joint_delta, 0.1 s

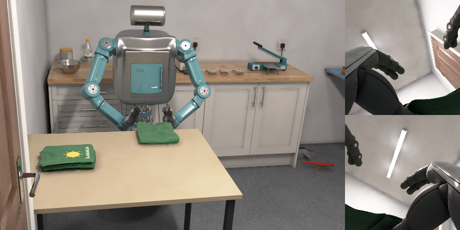R joints 51 25 -113 81 -92 -96 137, 475 -69 61, 94 34 -2, 2 1 100, 86, tips 15 -4 125, 21 97 126, 4 97 125. L joints 36 25 -88 79 -109 -80 140, 480 51 62, 93 -36 -2, -2 1 -100, 86, tips 15 4 125, 21 -97 126, 4 -97 125. Torso joints 278. Base. Camera 2498 -376 856, -91 21 -35, 21 98 5

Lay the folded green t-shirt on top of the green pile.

R503498503496503504503499t500500500i500500500m500500500 L505496502492503504505500t500500500i500500500m500500500 B500500500
